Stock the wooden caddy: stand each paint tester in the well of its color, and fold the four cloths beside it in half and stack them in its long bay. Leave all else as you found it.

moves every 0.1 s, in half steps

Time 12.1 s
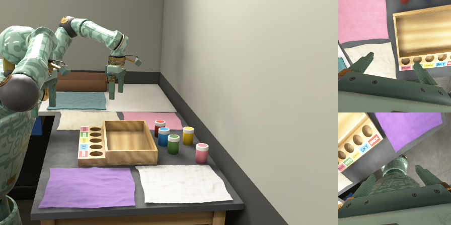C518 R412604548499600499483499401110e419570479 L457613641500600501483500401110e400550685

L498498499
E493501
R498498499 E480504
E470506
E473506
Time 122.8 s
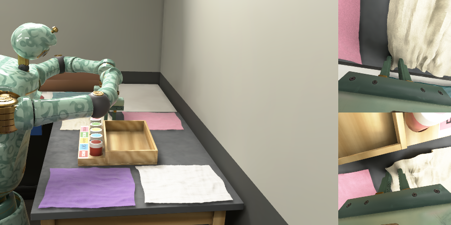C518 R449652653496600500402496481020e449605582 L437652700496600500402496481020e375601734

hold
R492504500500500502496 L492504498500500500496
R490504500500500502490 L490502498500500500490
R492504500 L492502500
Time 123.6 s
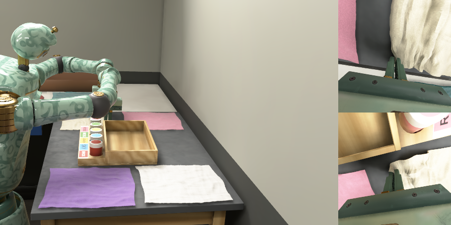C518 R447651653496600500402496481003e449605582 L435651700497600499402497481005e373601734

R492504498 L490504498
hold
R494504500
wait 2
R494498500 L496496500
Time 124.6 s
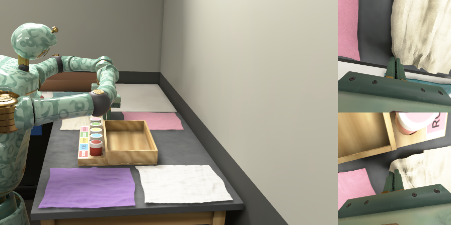C518 R445649653497600500402497481003e449603581 L434649700497600499402497481003e372600734

R500454498500500492500 L512454501500500494500
R504446498503500488500 L514446501502500490500
R506440500503500484500 L514440501503500484500
R512434499503500478500e494456498 L514434501505500478500
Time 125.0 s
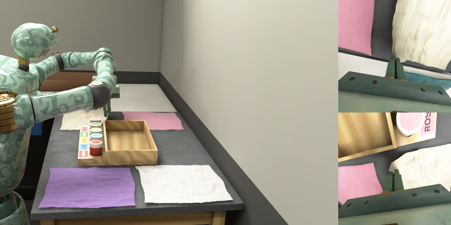C518 R447637653506600501402506481003e448594581 L438637700505600501402505481003e373598734

R514430499505500474500 L514430501505500474500
R516428499505500472500 L516428499505500474500
R516426499505500472500 L518426497505500474500
R516428499505500474500 L518428497505500472500e494482498
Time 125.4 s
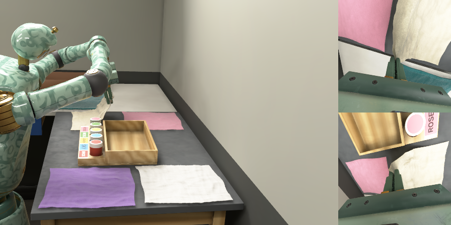C518 R450622652524597505405525482003e447584580 L441622700523597505405524482003e372595734

R518432499505500474500e482438489 L518432499505500472500e490484496
R520436497505500472500e482444489 L518436499505500472500e492484498
R522440497505500472500e487458487 L522440497505500472500
R526440495505500472500 L526440495505500472500
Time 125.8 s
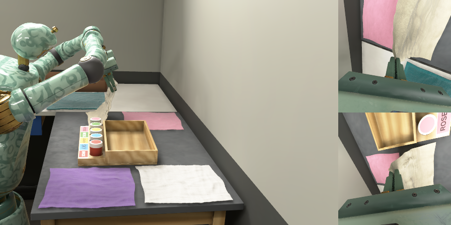C518 R454610652540591508411541483003e443573578 L445610700540591508410541483003e370591734

R524440495505500472500 L524442495505500474500
R524440495505500472500 L524440497505500472500
R524442497505500474500e481458485 L524442497505500472500
R524442495505500474500 L524440495505500472500
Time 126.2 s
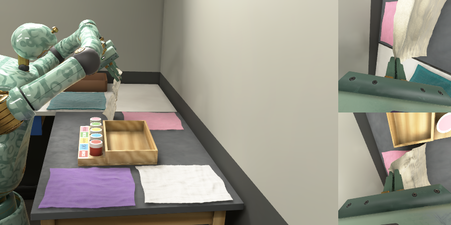C518 R460597651559580512422560485003e440564575 L451597699559580511421560485003e371589733

R524440493505500472500 L524440493505500472500
R524442493505500474500 L526444493505500474500
R526446491503500476500 L526446493505500476500
R524452491503500480500 L524452491503500480500
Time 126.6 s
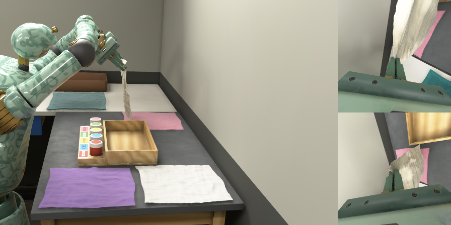C518 R465585650573567514434574487003e437558572 L457585698572568514434574487003e374587732

R520456491503500482500 L520456491503500482500
R516464493503500486500 L516464493503500486500
R512472495502500490500 L512472495503500488500
R508480494502500492500 L510480496502500492500
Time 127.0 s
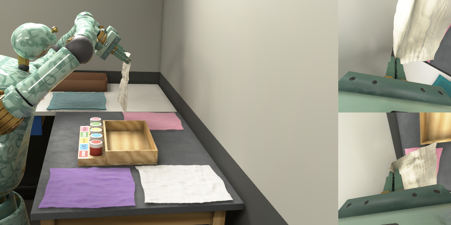C518 R469578649579560515441580488003e436555570 L460578697578560515441580489003e376585731

R506486496 L506486496502500494500
R502492498500500496500
hold
hold
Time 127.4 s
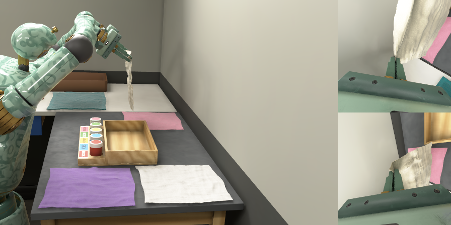C518 R470576648581557516444582489003e435555569 L461576696581557516444582489003e377585731

hold
hold
hold
R500500494 L500498496
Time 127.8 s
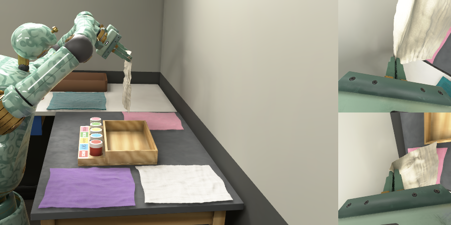C518 R470576648581557516444582489003e435555569 L461576696580557516444582489003e377585731

R502500490 L502498490
R505498484 L505498484
R507498480 L507500480
R507500474 L509500474
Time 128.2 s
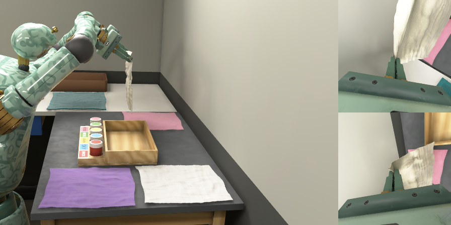C518 R471576646581557516444582489003e437554566 L463576694580557516444582489003e379584730

R509500470 L509500468e516484491
R512500465 L512498465
R514498459 L514498461
R516498453500502502500 L516500455
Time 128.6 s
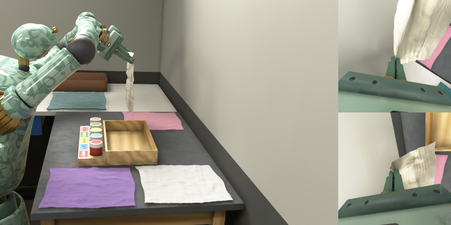C518 R474576639581557516444582489003e440554559 L465576687581557516444582489003e384580728

R518500451 L516500449
R521500445e522510447 L519500445
R523500441e523512441 L523500441
R523500437 L523500437
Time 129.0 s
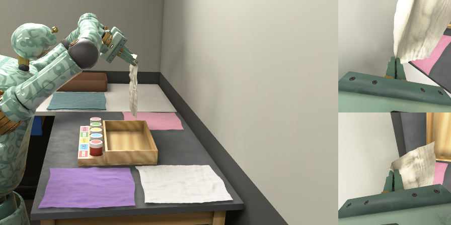C518 R478576627580558516443582489003e444556548 L470576675580557516444582489003e392576723

R521500439 L521500439
R521500439 L521498439
R521500439 L521500439500500500500
R521500437500500502500 L521500437500500502500
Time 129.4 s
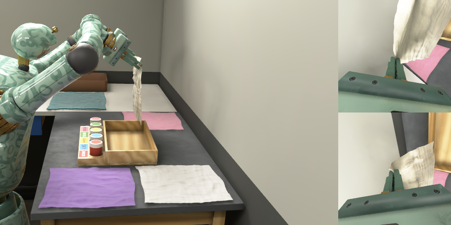C518 R483577615580557515444582489003e446557535 L475576663580557516444582489003e402571715

R521500437 L519500437
R521500437500500502500 L519498439
R519500439498500502500 L519500439498500502500
R519498441498500504500 L519500439
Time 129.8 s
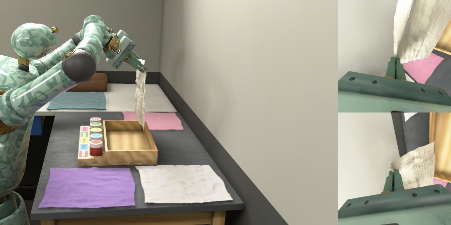C518 R488577601579559516442581489003e446560523 L479576649579559516442581489003e410567705

R519500441 L519500441500500502500
R517500445 L516500447
R514500451500502502500 L514498451500502502500
R514498457 L514498457
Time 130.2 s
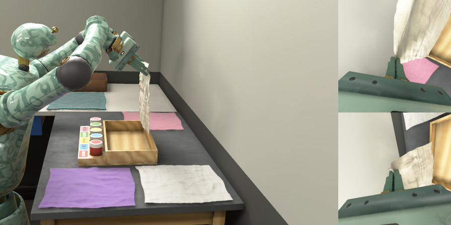C518 R492577590578560515441580489003e445563512 L483577638578560515441580489003e417564694

R512500461500500502500 L512500461
R510500464 L510500466500500500500
R507500470 L507500470
R507498476 L505498476
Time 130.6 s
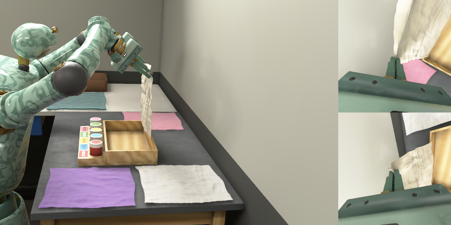C518 R494577582578561515440579489003e443566506 L486577630578561515440579489003e420563688

R505498482 L505500482500500500500
R503498486500500502500 L505498488
R500498492 L502498492
R500498496 L500498496
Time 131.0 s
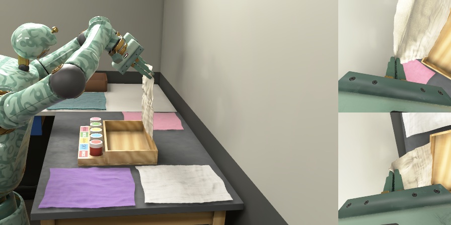C518 R495577580577562515439579488003e443567504 L487577627578561515440579489003e421563685

hold
hold
R498504500 L498504500500500502500
R498510502500500502500 L498510502
R500516504498500504500 L498516504498500504500
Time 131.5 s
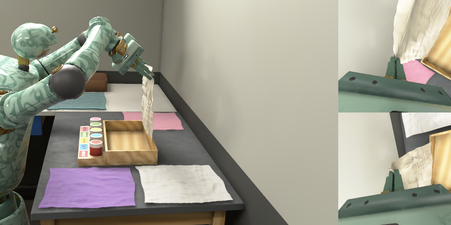C518 R495578579577562515439579488003e443567504 L487578627577562515439579489003e421563685

R500520504498500504500 L498520506498500506500
R500526506500500506500 L498526506500500508500
R498532506500500508500 L500532506500500508500
R500540508498500510500 L500540508498500508500
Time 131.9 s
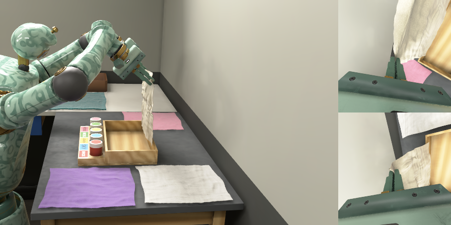C518 R496583580574565515436576488003e444569505 L487583628574565514436576488003e422566686

R498544510498500510500 L498544510498500510500
R494546508497500514500 L494546508497500514500
R488544503497500516500 L488544503497500516500
R478540499497500518500 L476540499497500518500
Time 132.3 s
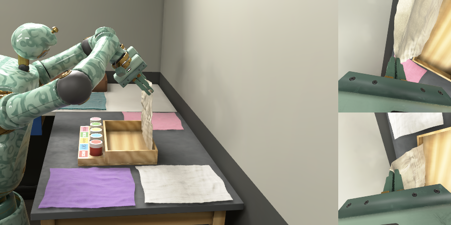C518 R495594582567573513429569486003e447572506 L486593630568573513429569487003e424571689

R468538497497500520500 L468536495497500522500
R462534492495500522500 L462534492495500522500
R460534492495500524500e506510502 L462536492495498522500
R460536494495500524500 L462536492495500522500
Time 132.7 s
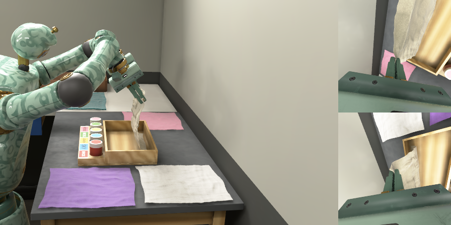C518 R489600581558581511420559485003e447573506 L480600629558581511420559485003e425573689

R462536494497500522500 L460534492497500524500
R462534492497500522500 L460532492497500522500
R460534492497500522500 L460532492495500522500
R462534492495500520500 L462534492495500522500
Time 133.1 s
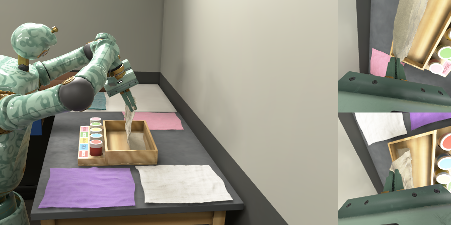C518 R480609579542590508411543483003e448576505 L471608627542590508411543483003e426576689

R464534492495500520500 L464536492497500520500
R464534492497500520500 L464536492497500518500
R462534494497500518500 L462534492495500518500
R464532494497500518500 L464532494495500518500
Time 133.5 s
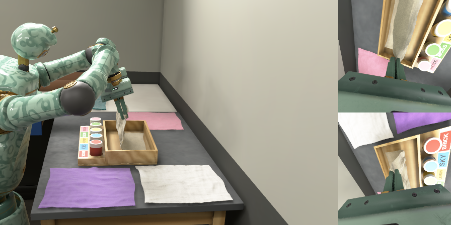C518 R472616578529595506406530482003e449579504 L463616626530595506406530482003e428580690

R466532494497500518500 L466532494497500518500
R470528495497500516500 L470528493497500516500
R472524495497500512500 L472524493497500514500
R476518497498500510500 L478518497498500510500
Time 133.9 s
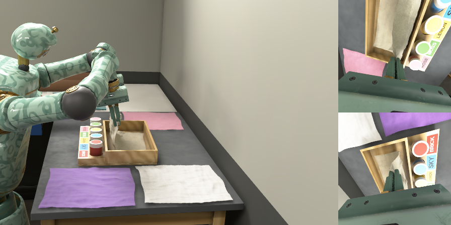C518 R466623577519598504404519482003e450582504 L457622625518598504404519481003e429585690

R482514497498500508500 L482514497500500508500
R488510497498500506500 L486510497500500506500
R492508498500500504500 L490508498500500504500
hold
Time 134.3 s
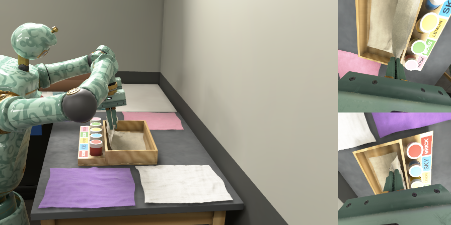C518 R463625576514599503403514481003e451583504 L454625624514599503403514481003e430587690

hold
R498498500
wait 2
R502500500500500502500 L502500500500500502500
R506502502500500504500 L506502502498500504500
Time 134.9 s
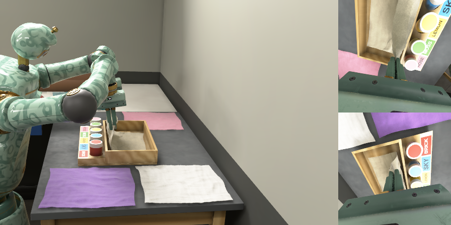C518 R463625576514599503403514481003e451584504 L454625624513599503403514481003e430587690

R512504503498500504500 L512506503498500504500
R518506503498500506500 L518506505498500506500
R522508503498500508500 L522508505500500508500
R526512505500500508500 L526510505500500508500
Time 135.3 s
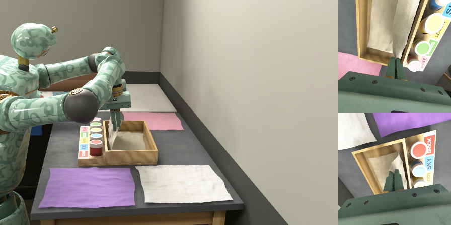C518 R467627577509600502402509481003e452584506 L458627625509600502402509481003e430588690

R526514505500500508500 L526514503498500508500
R524516505498500508500 L524516505498500508500
R524516505498500508500 L524518505498500508500
R524518503498500508500 L524518505498500508500
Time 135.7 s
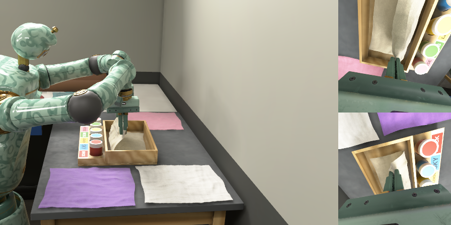C518 R472630578502600500402502481003e453585509 L464630626502600500402502481003e431590689

R522520503500500508500 L522518505500500508500
R522520503500500508500 L522520505500500508500
R522520503498500508500 L522520503498500508500
R520520505498500508500 L520520505498500508500
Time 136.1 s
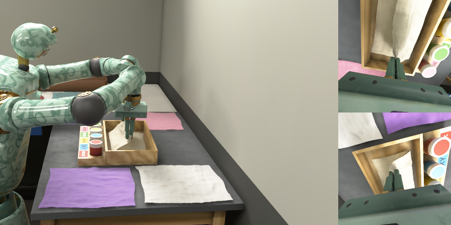C518 R477635579496600499402496481003e455588512 L469634627496600499402496481003e432592687

R520522505498500506500 L520522505500500506500
R518524503500500506500 L518524505500500506500
R518524503500500506500 L518524503498500506500
R518524503500500506500 L518524503498500506500
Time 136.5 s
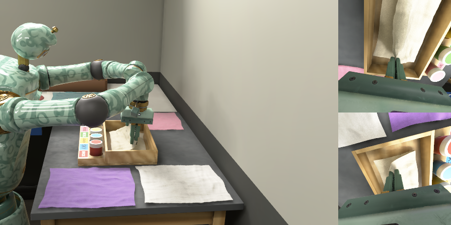C518 R481640580490600498402490481003e457590515 L473640628491600498402490481003e434595685

R518524503498500506500 L516524505500500506500
R516522503 L514522503500500504500
R512518503500500502500 L512518503500500502500
R508514500500500502500 L510516502500500502500
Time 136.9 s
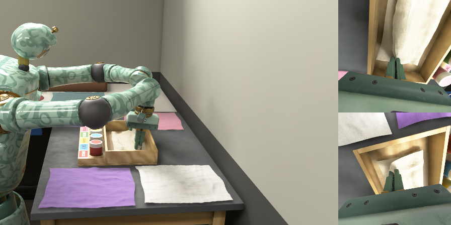C518 R485644580487599498403487481003e458592518 L476644628487599498403487481003e435597682

R504510500 L506510502
R504506500 L502506500
R500502500 L500502500
hold
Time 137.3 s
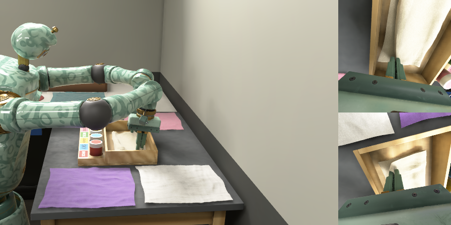C518 R486647581486599497403486481003e459593519 L477646629486599498403486481003e435598682

hold
hold
R502498500500500500512 L500498500500500500512
R504496502500500500526 L502496500500500500526
R504496502 L504496500
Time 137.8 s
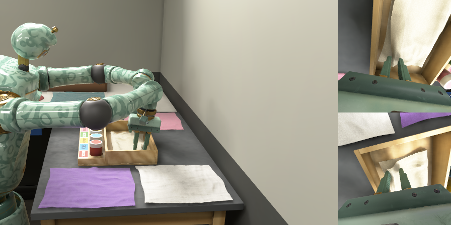C518 R487647581486599498403486481029e459593519 L478646629486599498403486481029e435598682

R504496500500500500507 L504496502500500500507
R506496500 L506496502
R506496500 L506496500
hold
